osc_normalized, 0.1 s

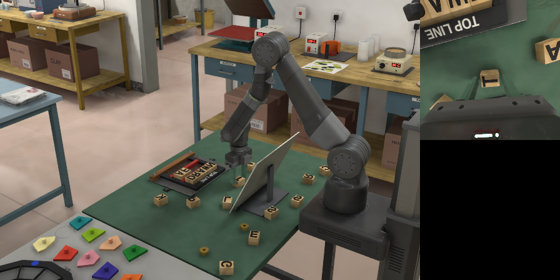R 502 -15 30, 0 0 -100, -15 -99 0, 54. Base. Camera -433 1418 1024, 54 -72 -43, -81 -59 -2

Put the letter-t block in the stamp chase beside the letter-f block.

[0.001, 0.004, -0.006, 0.000, 0.000, 0.000, 0.46, 0.000, 0.000, 0.000]
